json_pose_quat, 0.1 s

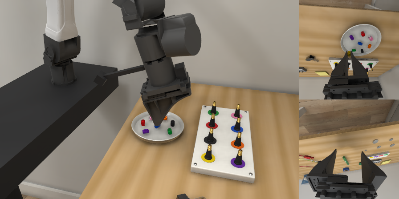R 338 -325 75, 40 14 -91, 9 98 19, 75. L 368 210 51, 31 6 -95, -24 97 -2, 10. Camera 523 -261 392, -30 81 -50, 94 34 -1
{"right": {"position": [0.338, -0.325, 0.075], "rotation": [0.199, 0.062, 0.974, 0.085], "gripper": 0.075}, "left": {"position": [0.368, 0.210, 0.051], "rotation": [0.157, -0.119, 0.980, 0.010], "gripper": 0.010}}

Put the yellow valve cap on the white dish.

{"left": {"position": [0.365, 0.212, 0.046], "gripper": 0.007}}
